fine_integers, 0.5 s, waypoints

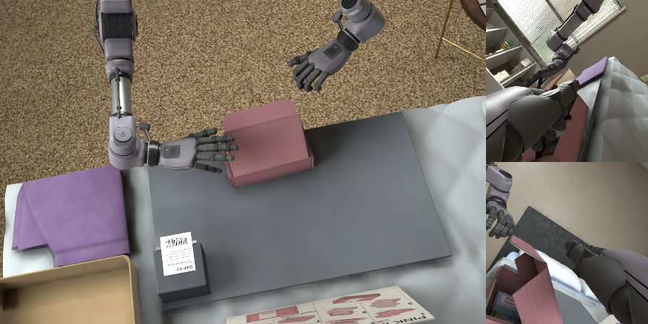R 457 -129 817, 4 64 -77, 23 74 63, 30, tips 55 104 74, 30 144 97, 5 154 102, -20 144 99, -37 92 108. L 282 169 808, 17 -37 -91, -41 82 -41, 0, tips 65 -95 80, 24 -81 105, 5 -84 111, -14 -78 106, -33 -69 91. Base. Camera 1270 -67 2216, -49 1 -87, 17 98 -9
45750,-12928,81695,-3557,-28909,-10570,3008,5512,10356,7447,3034,14366,9680,500,15361,10184,-2004,14428,9859,-3745,9164,10813,28244,16911,80769,-6848,29126,-6231,0,6483,-9532,7974,2414,-8055,10474,500,-8411,11095,-1391,-7817,10575,-3297,-6877,9129,0,0,0

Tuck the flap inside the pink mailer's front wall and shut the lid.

46181,-8968,81694,-1763,-27299,-5896,2992,5534,10346,7449,3058,14353,9693,500,15332,10194,-2015,14516,9792,-3755,9313,10795,24552,7047,81218,-5635,30117,-9935,0,6435,-9612,7955,2453,-8056,10470,500,-8444,11148,-1437,-7799,10571,-3315,-6862,9126,2,1,-1
